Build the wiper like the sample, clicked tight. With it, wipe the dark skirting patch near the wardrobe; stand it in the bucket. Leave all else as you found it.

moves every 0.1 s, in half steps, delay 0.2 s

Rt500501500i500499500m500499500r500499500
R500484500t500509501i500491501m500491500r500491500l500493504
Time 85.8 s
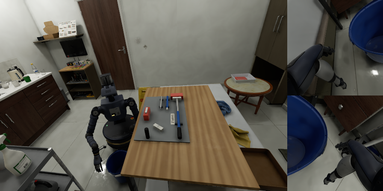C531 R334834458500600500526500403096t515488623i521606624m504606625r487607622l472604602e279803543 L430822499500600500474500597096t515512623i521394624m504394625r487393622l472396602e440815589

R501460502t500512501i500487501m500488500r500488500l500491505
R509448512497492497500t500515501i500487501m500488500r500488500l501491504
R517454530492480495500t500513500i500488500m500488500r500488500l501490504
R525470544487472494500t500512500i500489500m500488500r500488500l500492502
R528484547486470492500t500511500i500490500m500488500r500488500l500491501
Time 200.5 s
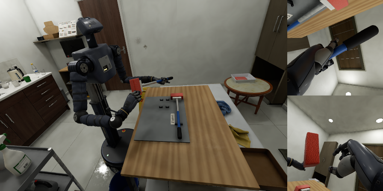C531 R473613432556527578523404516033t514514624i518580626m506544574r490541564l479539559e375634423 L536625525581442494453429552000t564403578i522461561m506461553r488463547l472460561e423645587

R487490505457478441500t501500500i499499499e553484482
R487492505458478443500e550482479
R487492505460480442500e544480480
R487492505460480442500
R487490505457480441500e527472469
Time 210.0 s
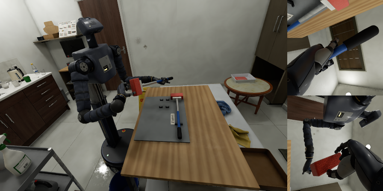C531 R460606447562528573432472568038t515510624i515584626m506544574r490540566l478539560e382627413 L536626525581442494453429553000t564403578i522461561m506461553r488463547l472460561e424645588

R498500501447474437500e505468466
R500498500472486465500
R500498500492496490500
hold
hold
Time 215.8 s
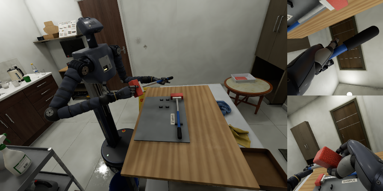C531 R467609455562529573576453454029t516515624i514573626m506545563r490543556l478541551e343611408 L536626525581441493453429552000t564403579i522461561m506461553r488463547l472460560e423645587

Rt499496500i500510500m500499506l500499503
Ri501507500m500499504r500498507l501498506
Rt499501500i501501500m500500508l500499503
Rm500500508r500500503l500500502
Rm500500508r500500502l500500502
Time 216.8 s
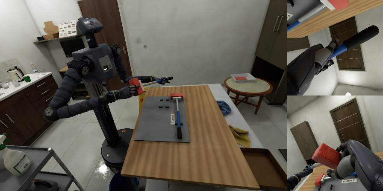C531 R465608453562529573576454454037t515511624i515583626m506543577r490541566l478540558e340610408 L536625525581442494453429553000t564403578i522461561m506461553r488463547l472460560e424645588

R478490474470486464500m500500498
R486494484447476438500m500500499e527612603
R495498491435470424500e571610587
R499498498429466418500e598578545
R500500500428464414500
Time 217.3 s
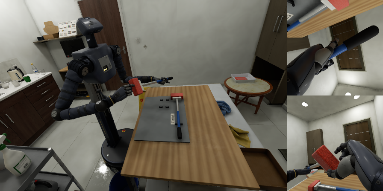C531 R460606447562529573553416488037t515511624i515583626m506543575r490541566l479540559e343628427 L536625525581442494454429553000t564403578i522461561m506461553r488463547l472460560e424645588

R500500500427464412500e610524481 L500500500498500501500
R500498500426464414500
R499498503426466414500
R499500503426466414500e584474450
R499500503426464414500e570462442
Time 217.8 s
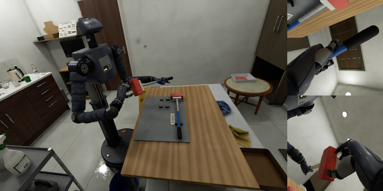C531 R460606447563528573473420554037t515511624i515583626m506543575r490541566l479540559e371634424 L536625525581442494453429553000t564403578i522461561m506461553r488463547l472460560e423645587

R499498498424466415500e558456442
R499498498426466414500e539452443
R498498501426466414500e518442438
R498500501426466416500e507450450
R498500501445474437500
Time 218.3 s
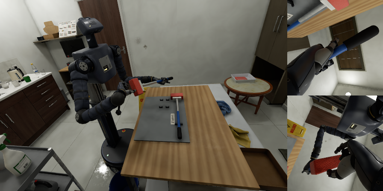C531 R460606447562528573422511562037t515511624i515583626m506543575r490541566l479540559e383622409 L536626525581442494453429553000t564403578i522461561m506461553r488463547l472460560e423645587

R498498501474488471500
hold
hold
R501500502500500500500
R505504507496498495500
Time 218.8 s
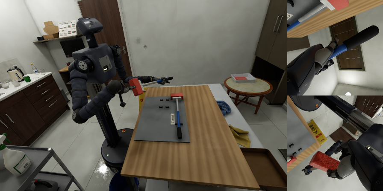C531 R460606447562529573424547546037t515511624i515583626m506543575r490541566l479540559e384619405 L536625525581442494453429553000t564403578i522461561m506461553r488463547l472460560e423645587

R511506513492496490500
R522510524495496491500
R529512532t500504500i500496500
R526510529499500498500t500505500
R517508522i500495500
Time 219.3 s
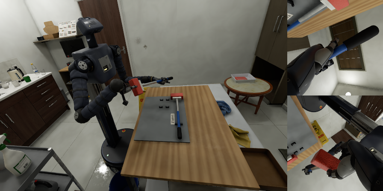C531 R464608452562528573426553542036t515512624i515582626m506543575r490541566l479540559e388620407 L536625525581442494453429553000t564403578i522461561m506461553r488463547l472460560e423645587

R507504512t500504500i500495500
Rt500504500i500495500
Rt500499500i500494500
R500500500504502505500i500494500
R500500500524512530500t500501500i500499500
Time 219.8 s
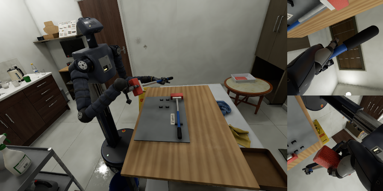C531 R467609455562528573426553542028t515516624i515574626m506543575r490541566l479540559e390621409 L536625525581442494453429553000t564403578i522461561m506461553r488463547l472460560e423645588

R500500500546522555500t501517497i501485496m500500498r500500499l500500499
R500500500559526568500t503533492i504471490m500500497r500500497l500500497
R500500500562526571500t504543485i506461482m500500497
R500500500560528570500m500500497r500500497l501500498e465524521 L500498500
R498500501560528570500t505542485i505460482m500500497r500500497l501501498
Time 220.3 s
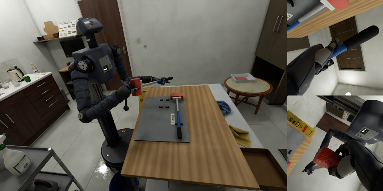C531 R467609455562528573425494566024t514518624i516570625m506543572r490541563l479540557e387626413 L536625525581442494453429553000t564403578i522461561m506461553r488463547l472460560e423645587

R498500501560528570500m500500497l501501498
R500500500560528570500m500500497r500500497l500500498e439522527
R500500500560528570500i505460481m500500497l500500498
R498500501560528570500t507541484m500500497r500501497l500500498
R498500501560528570500e421508527
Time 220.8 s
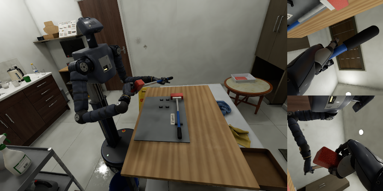C531 R467609455562529573465427558023t513519624i517571625m506544567r490541560l479540554e377631418 L536625525581442494453429552000t564403578i522461561m506461553r488463547l472460560e423645587

R498500501561528571500m500501497r500501498l500501498
R498500501559528572500
R498500501558528570500e423490518
R498500501560528570500t505541485i506460482r499501499
R498500501560530570500
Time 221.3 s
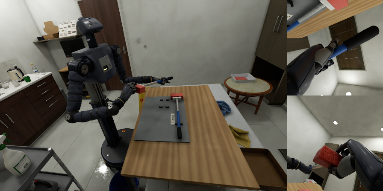C531 R467609455561529574540408503024t515519624i516571625m506545563r490542557l478541551e353631425 L536625525581441494453429552000t564403579i522461561m506461553r488463547l472460560e423645587

R498500501558528570500
R498498501554526565500
R500500500535518543500
R500500500
hold
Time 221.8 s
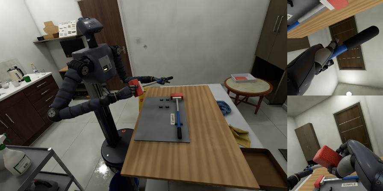C531 R467609455562528574575452455024t516519624i515571625m506545563r490542556l478541551e343615411 L536625525580441493452429552000t564403579i522461561m506461553r488463547l472460560e423645587

R498498501
Rt502532490i505468488
Rt500511498i501488498
Rt500499500i500501500
Rt500498500i500502500
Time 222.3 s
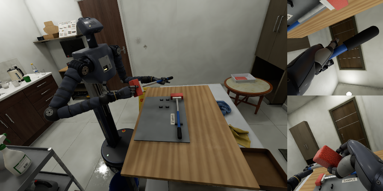C531 R467609455562528573576455453025t516519624i514572625m506545563r490542556l478541551e343610407 L536625525580441493453429552000t564403579i522461561m506461553r488463547l472460560e423645587

Rt500497500i500503500
Rt500496500i500503500
Rt499492500i500509500m500499505r500500503l500500503
Rt499495500i501510500m500498507r500499504l500499503
Ri501505500m500499507r500500505l501498506
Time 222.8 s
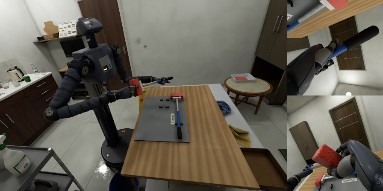C531 R467609455562528573576455453034t516513624i514579626m506544564r490542557l478541552e343610407 L536625525581441494453429553000t564403579i522461561m506461553r488463547l472460560e423645587

Rt499500500i500499500m500500506r500500504l501498504
Rr500500503l500500503
Rt500501500m500501503r500500502l500500502
R497500499r500500502
R490496489
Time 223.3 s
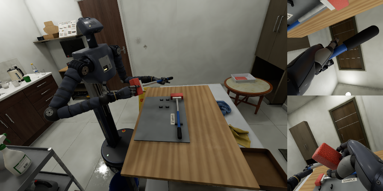C531 R467609455562528573576455453037t515510624i515582626m506543573r490542563l478540558e343610407 L536625525581442494453429553000t564403579i522461561m506461553r488463547l472460560e424645587

R482490479r500499501l501500501
R474486471495496493500r500499501
R472488470486492484500
R478492476466484459500r500499501
R489494487446476435500e534616603
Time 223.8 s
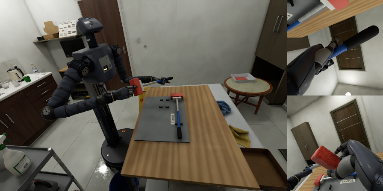C531 R462607449562529573575449458037t515511624i515582626m506544574r490541565l479539559e336611412 L536625525581442494453429553000t564403579i522461561m506461553r488463547l472460560e423645587

R496498495432470421500e577606580
R500500500428466416500
R500500500428464414500e610544504
R500500500426464414500
R498498501426464414500e602500460
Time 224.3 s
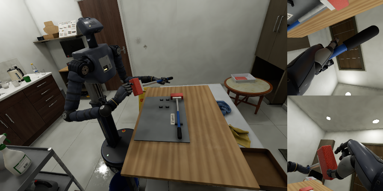C531 R460606447562528573522404519037t515511624i515582626m506544574r490540566l479539560e355634429 L536625525581442494453429553000t564403579i522461561m506461553r488463547l472460560e424645587

R499498503426464414500
R500498500426466414500e582472446
R500500500426466414500e567462445
R498500501426466414500e556460449
R498500501426466414500e538452447
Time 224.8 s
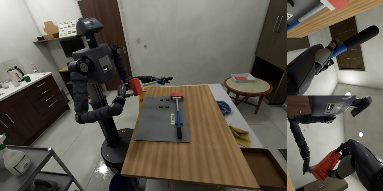C531 R461606447562528573443452567037t515511624i515582626m506544574r490540566l479539560e378630417 L536625525581442494453429553000t564403579i522461561m506461553r488463547l472460560e424645587

R498498501426466414500e516442439
R498498501429466418500e507450449
R498500501451476443500
R498500501479490478500
hold
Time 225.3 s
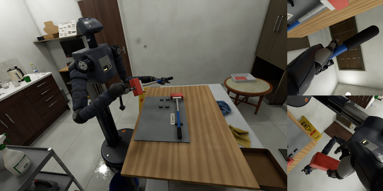C531 R460606447562528573423543548037t515511624i515582626m506544574r490540566l479539560e384619405 L536625525581442494453429553000t564403579i522461561m506461553r488463547l472460560e424645587

R500498500
hold
R505502507
R513506517499500498500
R522510526
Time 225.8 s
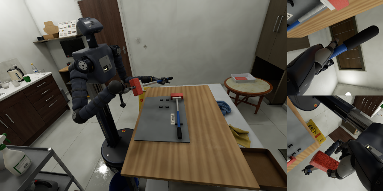C531 R461606448562529573424545546037t515511624i515582626m506544574r490540566l479539560e384619405 L536625525581442494453429553000t564403579i522461561m506461553r488463547l472460560e424645587

R529512532t500502500i500498500
R526510529t500505500i500496500
R517508523i501495500
R509504512t499504500i500495500
Rt500504500i500494500
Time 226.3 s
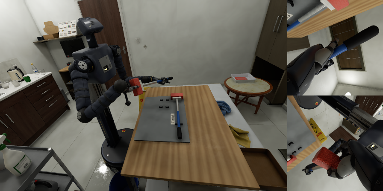C531 R467609455562529573424546546032t515514624i515578626m506544574r490540566l479539560e390621409 L536625525581442494453429553000t564403579i522461561m506461553r488463547l472460560e424645587

Rt500499500i500494500
R499500503503500501500i500494500
R501500502515506518500t500504500i500495499
R500500500531516538500t501522496i502481494m500500498r500500498l500500498
R500500500541520547500t503537490i505467487m500500497r500500497
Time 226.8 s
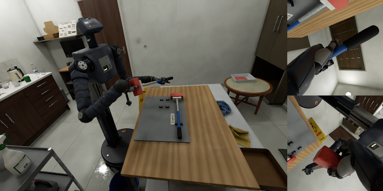C531 R467609455562529573423540549028t515515624i515571626m506544574r490540566l479539560e390622409 L536625525581442494453429553000t564403578i522461561m506461553r488463547l472460560e424645588

R500500500544520550500t505543485i507462483m500500497r500500497l500500497
R500500500545520552500m500500497r500500497
R498500501545520552500t505543484i506461482m500500497r500500497l501501498
R498500501542520551500m500500497r500500497l501501498
R500500500542520551500m500500497r500500497l501501498e463514516
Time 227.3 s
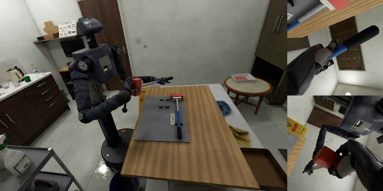C531 R467609455562529573429480567024t514518624i515570625m507544569r490540562l479540556e386627414 L536625525581442494453429553000t564403578i522461561m506461553r488463547l472460560e424645587

R500500500544520550500
R500500500544520550500t509541485m500500497r500501497l500500498
R498500501544522550500
R498500501542522551500t512542485m500500497l500500498e447514518
R498500501542520551500
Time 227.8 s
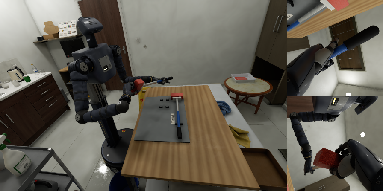C531 R467609455562528573464428558024t510519624i517570625m507544565r490541558l479541553e376631419 L536626525581442494453429552000t564403578i522461561m506461553r488463547l472460560e423645587

R500500500545520552500t513542484m500501498r500501499l500501499
R500500500545522552500e440502518
R500500500543522552500
R498500501543522552500t519542484r499502499
R498500501545522552500t521542484e442496522
